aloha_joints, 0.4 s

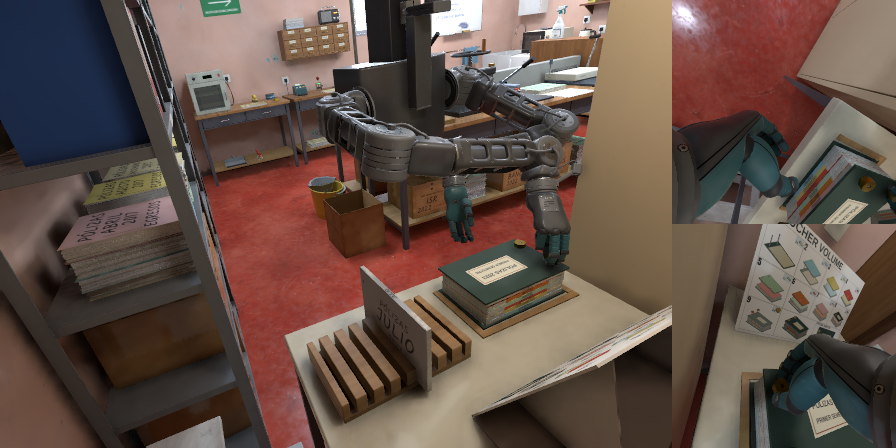R joints 86 20 -100 93 53 -97 118, 564 -67 87, 0 -1 -100, 74 -67 0, 17, tips 15 31 124, 24 63 125, 6 61 126, -10 42 56. L joints 64 25 -105 134 16 -81 -99, 342 -54 60, 80 -55 -25, 20 -14 97, 41, tips 15 -19 124, 21 -74 125, 4 -75 125, -13 -75 121. Torso joints 303. Base. Camera 918 -785 569, -78 43 -45, 54 83 -12
[1.113, 0.445, -1.835, 2.343, 0.287, -1.419, -1.727, 0.42, 0.015, -0.019, 0.124, 0.021, -0.074, 0.125, 0.004, -0.075, 0.125, -0.013, -0.075, 0.121, 1.506, 0.348, -1.744, 1.630, 0.923, -1.687, 2.053, 0.17, 0.015, 0.031, 0.124, 0.024, 0.063, 0.125, 0.006, 0.061, 0.126, -0.010, 0.042, 0.056, 0.303, 0.000, 0.000, 0.000]

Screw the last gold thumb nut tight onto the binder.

[1.113, 0.445, -1.836, 2.344, 0.287, -1.419, -1.727, 0.42, 0.015, -0.018, 0.124, 0.021, -0.075, 0.125, 0.004, -0.076, 0.125, -0.012, -0.075, 0.121, 1.558, 0.558, -1.804, 1.818, 0.836, -1.234, 1.500, 0.35, 0.015, 0.021, 0.124, 0.024, 0.071, 0.125, 0.006, 0.072, 0.125, -0.010, 0.041, 0.060, 0.304, 0.000, 0.000, 0.000]
